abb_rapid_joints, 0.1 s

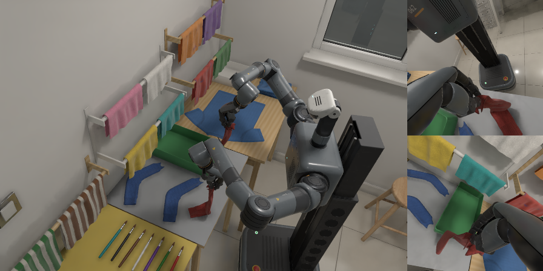R joints 98 78 -60 117 -87 107 -89, 422 -140 322, -16 9 -98, 83 -52 -18, 0, tips 16 44 121, 24 56 125, 6 56 124, -13 51 121. L joints 95 65 -80 111 132 -86 -92, 459 113 178, 17 8 -98, 89 42 19, 0, tips 19 -47 120, 25 -62 126, 6 -55 124, -13 -51 121. Torso joints 548. Base. Camera 465 1039 1346, 4 -73 -68, -99 -12 7
T_ROB_R: MoveAbsJ [97.5,78.0,-59.6,117.2,-87.1,107.3,-89.1], vmax, fine, tool0;
T_ROB_R: g_MoveTo 0.0;
T_ROB_R: Set_thumb [16.0,44.3,120.9];
T_ROB_R: Set_index [24.3,56.1,124.6];
T_ROB_R: Set_middle [5.6,56.1,124.0];
T_ROB_R: Set_ring [-12.9,50.6,120.9];
T_ROB_L: MoveAbsJ [94.9,65.1,-80.1,110.9,131.6,-86.3,-92.1], vmax, fine, tool0;
T_ROB_L: g_MoveTo 0.0;
T_ROB_L: Set_thumb [19.0,-47.3,120.2];
T_ROB_L: Set_index [24.8,-61.6,125.6];
T_ROB_L: Set_middle [5.6,-55.3,124.2];
T_ROB_L: Set_ring [-13.0,-51.4,120.8];
Set_torso [547.6];
Set_base [0.0,0.0,0.0];

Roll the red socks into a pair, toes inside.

T_ROB_R: MoveAbsJ [97.6,78.0,-59.6,117.2,-87.1,107.4,-89.0], vmax, fine, tool0;
T_ROB_R: Set_thumb [20.5,69.0,107.9];
T_ROB_R: Set_index [22.4,37.9,116.3];
T_ROB_R: Set_middle [5.6,47.1,119.8];
T_ROB_R: Set_ring [-13.0,50.5,120.9];
T_ROB_L: MoveAbsJ [94.7,66.3,-81.5,112.4,132.6,-81.1,-86.5], vmax, fine, tool0;
T_ROB_L: Set_thumb [21.1,-68.8,108.3];
T_ROB_L: Set_index [22.8,-39.6,116.6];
T_ROB_L: Set_middle [5.6,-47.8,120.0];
T_ROB_L: Set_ring [-13.1,-51.4,120.8];
